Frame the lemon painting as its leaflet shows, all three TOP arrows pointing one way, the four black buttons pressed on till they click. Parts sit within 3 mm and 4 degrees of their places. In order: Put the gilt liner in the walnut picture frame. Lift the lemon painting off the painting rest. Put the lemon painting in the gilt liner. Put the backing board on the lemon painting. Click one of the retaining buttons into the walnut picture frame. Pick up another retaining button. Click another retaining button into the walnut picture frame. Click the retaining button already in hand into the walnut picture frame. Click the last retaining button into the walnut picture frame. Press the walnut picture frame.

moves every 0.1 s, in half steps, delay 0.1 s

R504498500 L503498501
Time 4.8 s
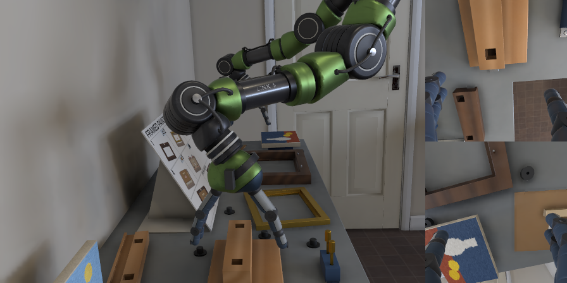C514 R531586653500600500404500527126t500425646i512574647m488574647e586501619 L507586413500600500596500473126t500575645i512426647m488426647e567513454

B504499498
B514495493
B526491486
B535488481
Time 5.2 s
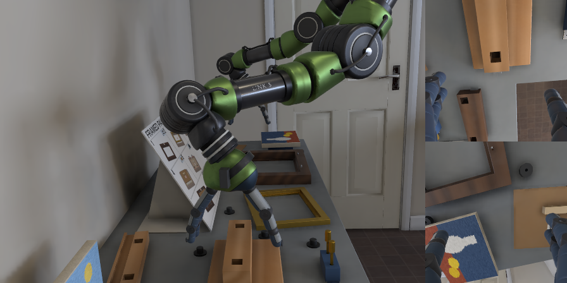C514 R531585656500600500404500528126t500425646i512574647m488574647e585501621 L503586416500600501596500472126t500575645i512426647m488426647e564513456

B537487479
B533488482
B523491488
B510496495
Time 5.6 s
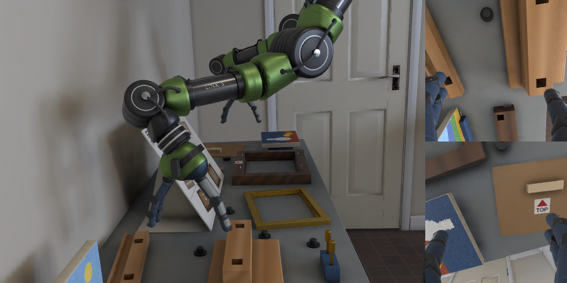C514 R523587674501600499406501533126t500425646i512574647m488574647e578500634 L482587435501600500594499467126t500575645i512426647m488426647e548513470

hold
hold
hold
hold
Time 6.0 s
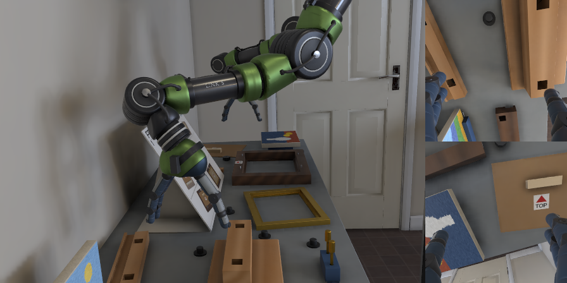C514 R526585673500600500406500533126t500425646i512574647m488574647e578503635 L484586435500600500594500467126t500575645i512426647m488426647e547514472

hold
hold
hold
hold
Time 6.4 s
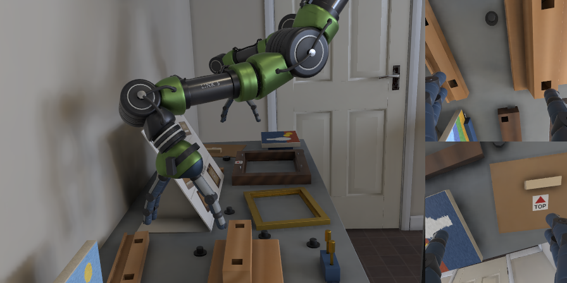C514 R524587674501600500406501533126t500425646i512574647m488574647e577501636 L482586436501600500594499466126t500575645i512426647m488426647e545513472

hold
R507494496
hold
Rt500501500i500499500m500499500 Lt500499500i500501500m500501500
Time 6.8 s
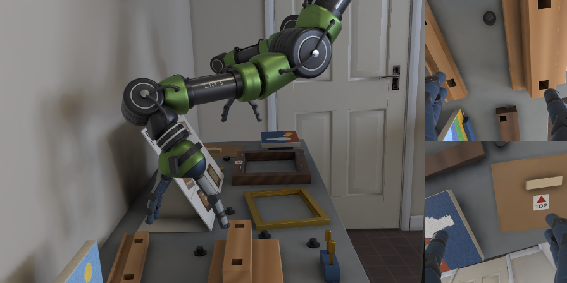C514 R525586673500600500406500533126t500425646i512574647m488574647e577502635 L483586435500600500594500467126t500575645i512426647m488426647e546513472

R501500502t500509500i500491500m500491500 L507502512500510500500t500495500i500505500m500505500
Rt500512500i500488500m500488500 L520504528500524500500i500505500m500505500
Rt500511500i500489500m500489500 L540508547500544500500t500495500i500505500m500505500
Rt500510499i500490499m500490499 L550512561500558500500t500495500i500504500m500504500
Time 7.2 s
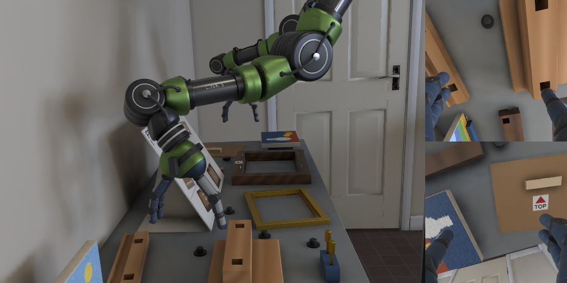C514 R524586674500600500406500533112t500435646i512564647m488564647e577501636 L484587438500600500591500459122t500571646i512431647m488431647e548515474

Rt500511500i500489500m500489500 L559516573500570500500t500496501i500503501m500503501
Rt500511500i500489500m500489500 L558518580500576500500t500484503i500512502m500512502
Rt500512500i500488500m500488500 L560518583500578500500t500496501i500503501m500503501
Rt500511500i500489500m500489500 L560516583500580500500t500488502i500509502m500509502
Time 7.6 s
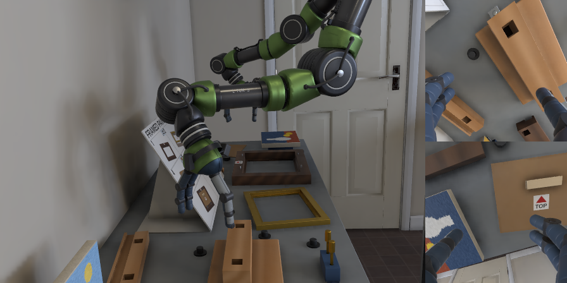C514 R525586674500600500406500533087t500447646i512551647m488551647e577502635 L493590450500600500567500426105t500560648i512438648m488438648e563525483

Rt500511500i500489500m500489500 L562512582500580500500t500507497i500495498m500495498
Rt500511500i500488500m500488500 L563510581500580500500t500507498
Rt500512500i500488500m500488500 L562506582500580500500
Rt500512500i500488500m500488500 L562504582500580500500
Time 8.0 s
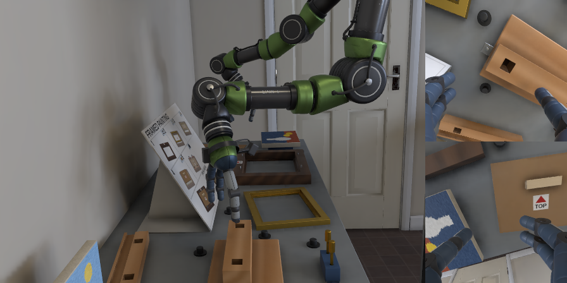C514 R525586674500600500406500533060t500461646i512538647m488538647e577501635 L504592465501600500526500403110t500564646i512437647m488437647e582531491

Ri500493500m500493500 L562500582501580502500
Rt500510498i500492499m500492499 L562500582503580501500
Rt500504500i500496500m500496500 L562500582503580501500
Rt500510497i500492498m500492498 L561500581502580499500
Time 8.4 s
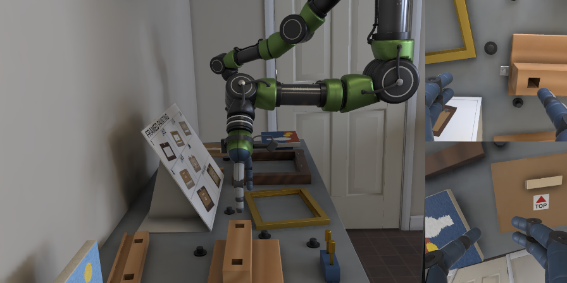C514 R525586674500600500406500533037t500473645i512527647m488527647e577501636 L514592479500600499478500402114t500566646i512435646m488435646e602533493

Rt500519494i500485496m500485496 L561500581500580500500
Rt500505499i500495499m500495499 L561500581501580502500
Rt500493502i500504501m500504501 L562504582503580501500
Rt500488504 L562508582503580501500
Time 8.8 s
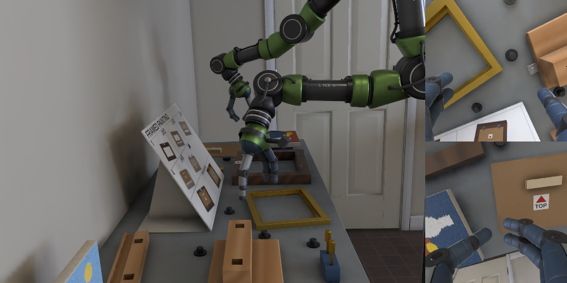C514 R525586674500600500406500533016t500484642i512518644m488518644e577501636 L524592493500600499435499424114t500566646i512435646m488435646e618531489

L561518581502580499500
L561534581502578499500
Ri500501501m500501501 L555548575502572499500
L548558567503564501500
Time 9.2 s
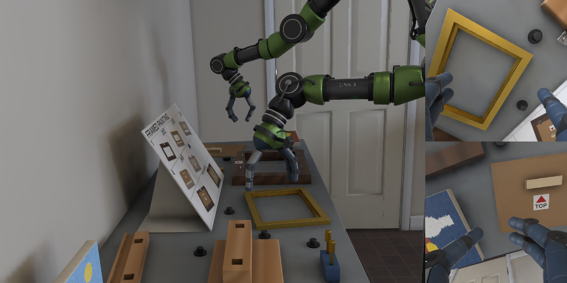C514 R525586674500600500406500533033t500474645i512525646m488525646e577501636 L534596507500600498408500462114t500566646i512435646m488435646e628528481

L538556552504552500500
L529548536504538500500
L519534522502522499500
L510518510502510499500
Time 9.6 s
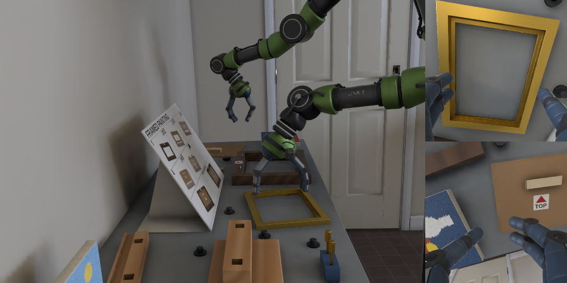C514 R525586674500600500406500533034t500474645i512525647m488525647e577501636 L540605516500600499400500491114t500566646i512435646m488435646e629526475

hold
hold
hold
hold
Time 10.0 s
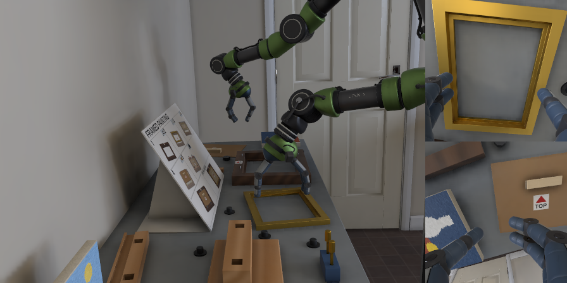C514 R525586674500600500406500533034t500474645i512525647m488525647e577501636 L541606517500600500400500493114t500566646i512435646m488435646e629526475

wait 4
L504504500
L504508500
L505512502
L505512502
L504512503
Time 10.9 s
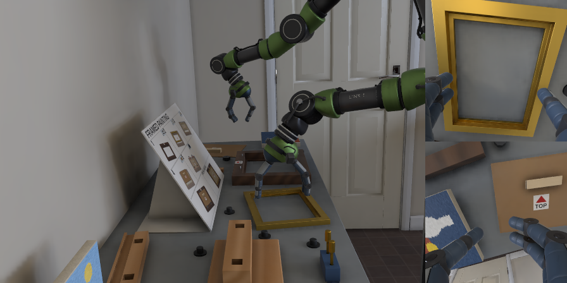C514 R525586674500600500406500533034t500474645i512525647m488525647e577501636 L542607517500600500400500493114t500566646i512435646m488435646e629526474

L504514503
L503514501501500502500
L504514500
L504512500
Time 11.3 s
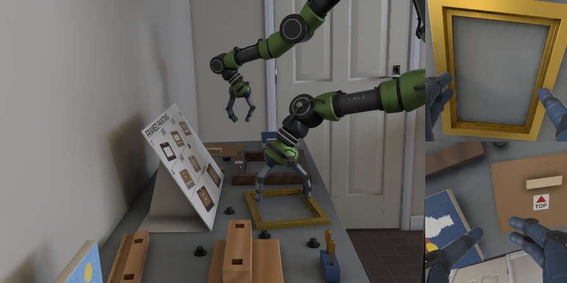C514 R525586674500600500406500533034t500474645i512525647m488525647e577501636 L542610518500600500400500493114t500566646i512435646m488435646e628526474

L505514502
L504514503
L503514501
L502512499
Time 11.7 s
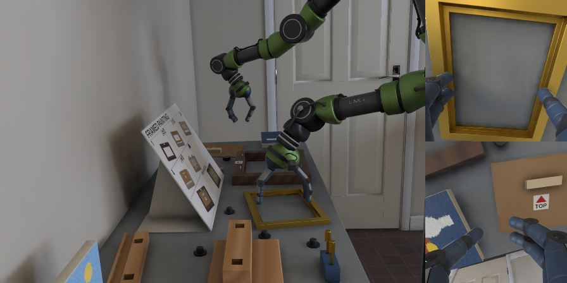C514 R525586674500600500406500533034t500474645i512525647m488525647e577501636 L542612518500600500400500493114t500566646i512435646m488435646e628527474

L501514497
L502514499
L502514499
L502512499
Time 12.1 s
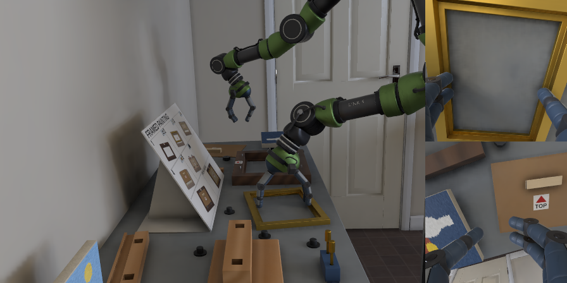C514 R525586674500600500406500533034t500474645i512525647m488525647e577501636 L542615518500600500400500493114t500566646i512435646m488435646e627527475

L502512499
L502498499
Li500501501m500501501
hold
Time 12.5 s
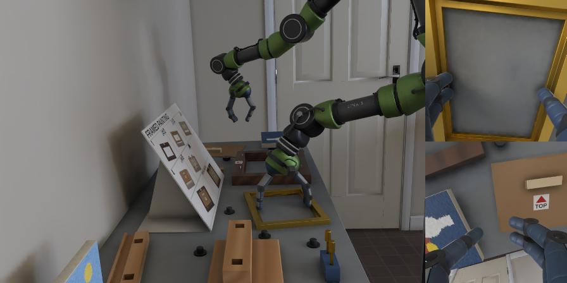C514 R525586674500600500406500533034t500474645i512525647m488525647e577501636 L542616518500600500400500493114t500566646i512434646m488434646e626527475

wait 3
Lt500505500i500496500m500496500
hold
hold
Li500497499
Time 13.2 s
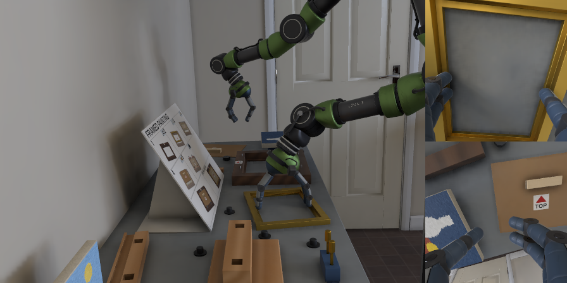C514 R525586674500600500406500533034t500474645i512525647m488525647e577501636 L542615518500600500400500493118t500568646i512433647m488433647e627527475

Lt500503499m500497499
Li500496499m500496499
Lt500504499
Lt500505498i500495499m500495499
Li500495498m500495498
Lt500506497i500494498
Lm500494498
L502498499t500507497m500494498
R504500500501500502500 L502480499i500493497
L502462499t500508497m500493497
L502462499
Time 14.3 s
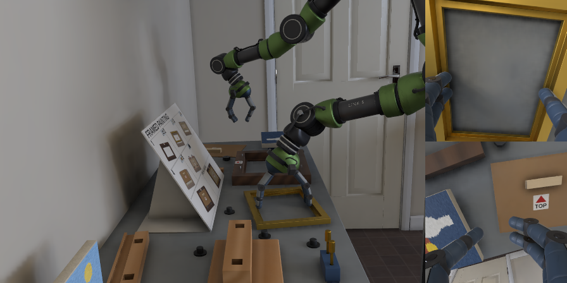C514 R525586674500600500406500533034t500474645i512525647m488525647e577501636 L542614518500600500400500493118t500568646i512432647m488432647e627527475

Lt500509497i500492497
R502498499 Lt500510497m500492498
Lm500492497
Lt500511496i500491497
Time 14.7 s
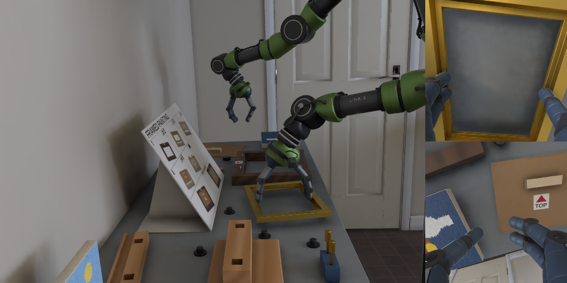C514 R525587674500600500406500533034t500474645i512525647m488525647e577502635 L543610518500600500400500493118t500568646i512432647m488432647e628526474

Lm500491497
Lt500511495i500490497
R503502498502498508500 L503486501t500512495m500490497
R508512498505496522500 L503466505t500513495i500490497
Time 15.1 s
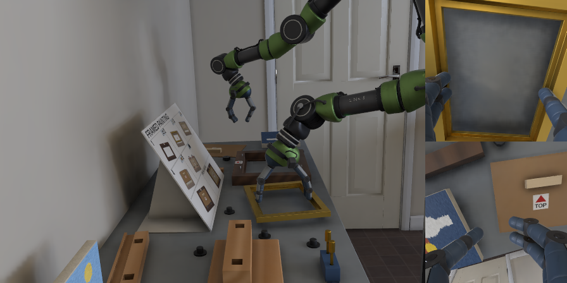C514 R525587674499600500406499533034t500474645i512525647m488525647e577502635 L542610518500600500400500493118t500568646i512432647m488432647e628526474

R519520497508494535500 L502442520500502500500
R529524495509492541500 L502422537t500514494i500489496m500490496
R541520496509492541500 L502416565500504500500m500489496
R553516496509490541500 L502422595500506500500t500514494
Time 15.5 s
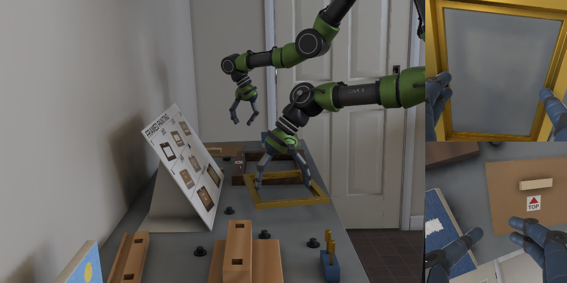C514 R527590674480598504407480529034t500474645i512525647m488525647e589514629 L543601522500600500400500494118t500568646i512433648m488433647e628526472

R569508496509492541500 L501440621500508500500t500515494i500488495m500488495
R585500496510492543500 L502460640502510499500i500487495
R603494496510492543500 L504476651502510499500t500516494m500487495
R615492493510492543500 L505486657502510499500i500486495
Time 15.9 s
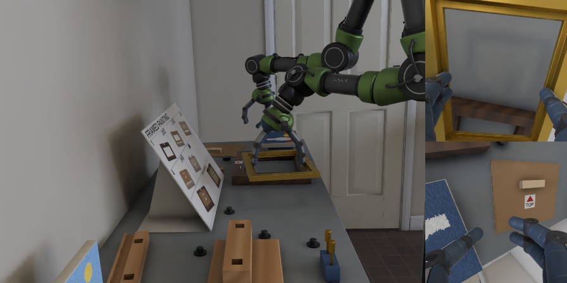C514 R539591674457590507413457523034t500474645i512525647m488525647e610526619 L542591543499600500400499499118t500569646i512433647m488433647e615530474

R629494493509492541500 L505494657500510500500m500486495
R633496493509492541500 L505500657500510500500t500517493i500485494
R636502493510492543500 L505510653502510499500m500485494
R633510493510492543500 L504524648502510499500t500518492i500485494
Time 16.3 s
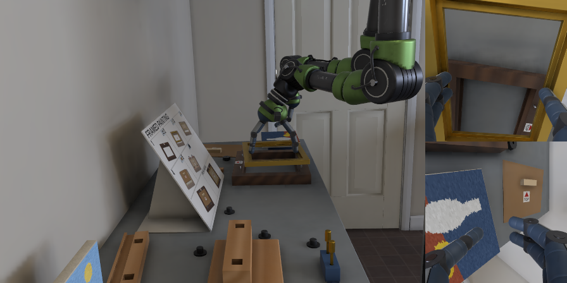C514 R560590673436576509425435517034t500474645i512525647m488525647e631533603 L543590570499600500400499505118t500568647i512433647m488433647e601533490

R627520494512492542500 L503538633502510499500i500484494
R615532493511494540500 L503550613i500484493m500484493
R599544493511494540500 L502550586502506499500t500519491
R581552494509494541500 L502544558i500483493
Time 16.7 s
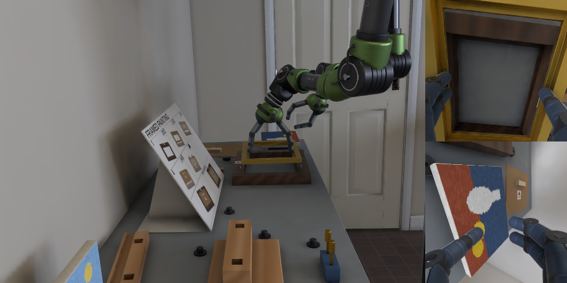C514 R580594672419557509443418509034t500474645i512525647m488525647e639532588 L544597593500600500400500510118t500568647i512433647m488433647e593531510

R556544494509494534500 L502530533t500520491i500483493m500483494
R532526496 Lt500520491
R513508495504498507500 L501504502t500521490i500482493m500483493
Lm500482493
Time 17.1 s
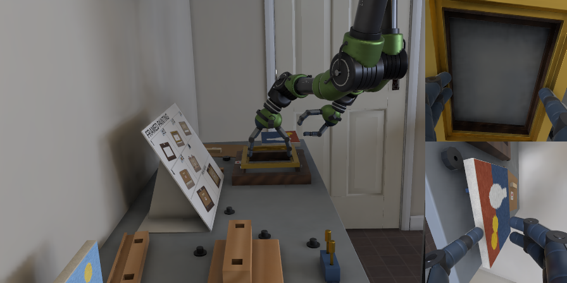C514 R589600672409541509459409504034t500474645i512525647m488525647e637532586 L544603599500600500401500511118t500568647i512432647m488432647e590529518

Lt500522489i500482492m500482492
Li500481492m500482492
Lt500523489m500482492
Lt500523489m500481492
Lt500524489
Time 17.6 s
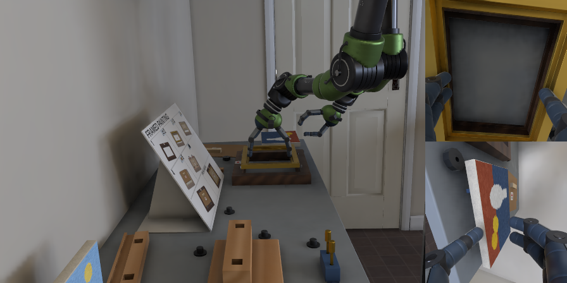C514 R589600672409541509459409504034t500474645i512525647m488525647e637532586 L544603599500600500401500511118t500568646i512432647m488432647e590529518

Li500480491
Lt500525488m500480491
Li500479491
Lm500479491
Lt500526487
L502498499i500478490
L501502506497502504500m500478490
L501506513495502507500t500527487i500477490
L502510515494502510500t500527486m500477490
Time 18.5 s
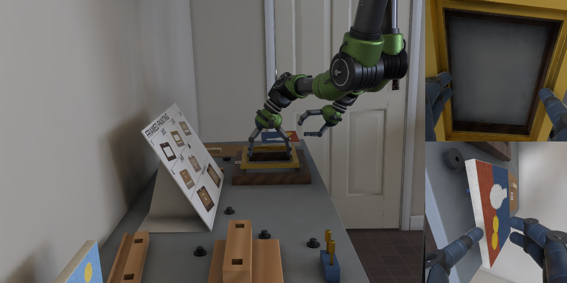C514 R589600672409541509459409504034t500474645i512525647m488525647e637532586 L544603600499600500401499511119t500568646i512433647m488432647e590529518

R501498497 L502514512496500509500t500528486
L502512508i500476489m500477489
L504512503499500503500t500528485m500476489
L505506502t500529485
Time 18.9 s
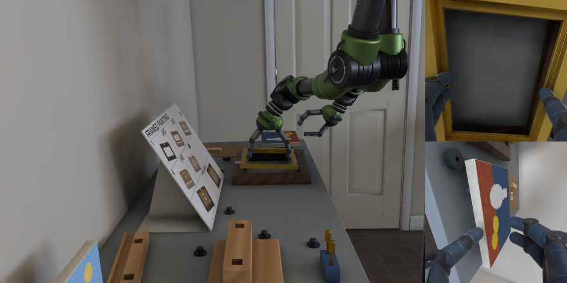C514 R589600672409541509459409504034t500474645i512525647m488525647e637532586 L544605602494600497401495512119t500568647i512433647m488433647e590528522

L506504503t500529484i500475488
L507500505t500530484m500475488
L507500505
L506500503502500499500t500530483i500474487
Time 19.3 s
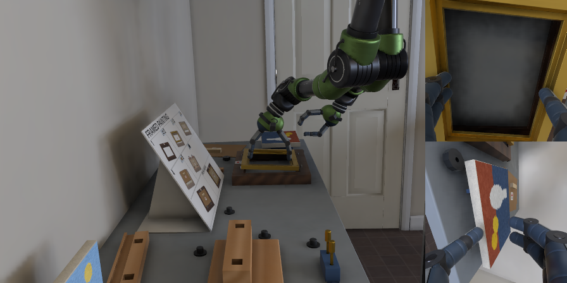C514 R589600672409541509459409504034t500474645i512525647m488525647e637532586 L545606603494600497401495512119t500568646i512432647m488432647e590528523

L504502500503500496500
L501506497503500494500m500474487
L500512496505500493500t500531484
L498514497503500494500i500473487
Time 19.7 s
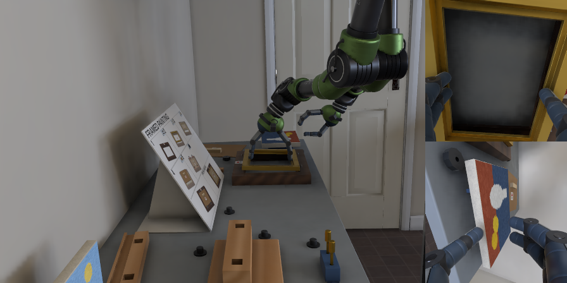C514 R589600672409541509459409504034t500474645i512525647m488525647e637532586 L545607604497600498401497512119t500568645i512432647m488432647e590527524

L498516497504500495500t500532483m500473487
L498516497
L500518496i500472487
L500518496i500472486m500472487
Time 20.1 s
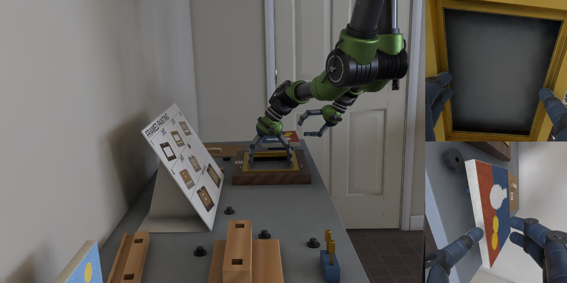C514 R589600672409541509459409504034t500474645i512525647m488525647e637532586 L545610603499600500401499511119t500568646i512432647m488432647e589527524

L500516496
L500514496i500471485m500472486
L500510496
Lt500533482m500471485
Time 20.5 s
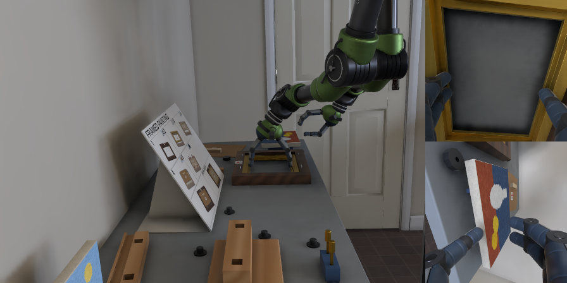C514 R589600672409541509459409504034t500474645i512525647m488525647e637532586 L545613603499600500401499511119t500568646i512432647m488432647e589527524

hold
Li500470485
hold
Lm500470485
Li500470484
L501498497m500470484
L502498499i500470484
L503498501
Li500469484
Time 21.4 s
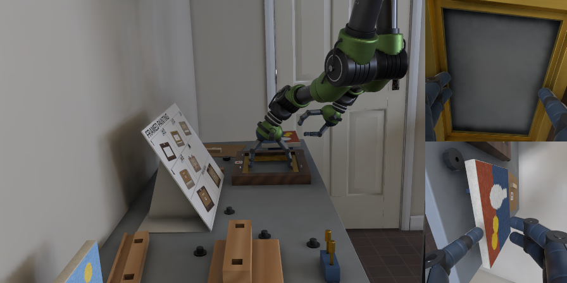C514 R589600672409541509459409504034t500474645i512525647m488525647e637532586 L544614603499600500401499511119t500567646i512432647m488431647e589527524

L503498501m500470484
hold
Lt500503497i500499498m500499498
Lt500498500i500501500m500502500
Lt500482503i500515503m500515503
Lt500465502i500528504m500528504
